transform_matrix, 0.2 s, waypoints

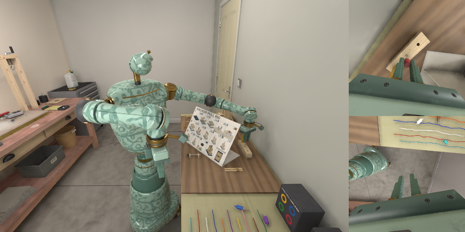R 586 -231 353, 0 0 -100, 91 -41 0, 17. L 526 543 103, 0 0 -100, -20 -98 0, 16. Base. Camera 964 -464 765, -71 57 -41, 65 76 -5
right matrix: 0.411 0.912 0.001 0.586 0.912 -0.411 0.002 -0.231 0.002 0.000 -1.000 0.353; gripper: 0.017
left matrix: 0.979 -0.205 0.002 0.526 -0.205 -0.979 -0.003 0.543 0.002 0.003 -1.000 0.103; gripper: 0.016
base: 0.000 0.000 0.000

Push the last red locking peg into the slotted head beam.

right matrix: 0.413 0.911 -0.001 0.586 0.911 -0.413 0.004 -0.231 0.003 -0.003 -1.000 0.353
left matrix: 0.979 -0.205 0.001 0.525 -0.205 -0.979 -0.004 0.545 0.002 0.004 -1.000 0.186; gripper: 0.000
